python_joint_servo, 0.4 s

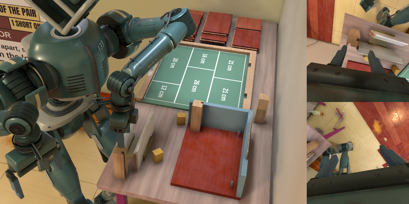R joints 139 79 -114 116 -71 108 -142, 342 -370 240, 0 0 -100, 0 -100 0, 110. L joints 117 2 -101 97 117 -78 -62, 349 -75 170, -1 0 -100, -48 88 1, 56. Torso joints 341. Base. Camera 958 -643 1012, -50 58 -65, 76 65 0
right.servo_j([2.422, 1.375, -1.983, 2.022, -1.239, 1.886, -2.476])
right.gripper.move(0.110)
left.servo_j([2.042, 0.033, -1.771, 1.687, 2.039, -1.357, -1.089])
left.gripper.move(0.056)
torso.move(0.341)
base.move(0.000, 0.000, 0.000)

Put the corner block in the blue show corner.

left.servo_j([2.036, -0.032, -1.754, 1.638, 2.020, -1.369, -1.121])
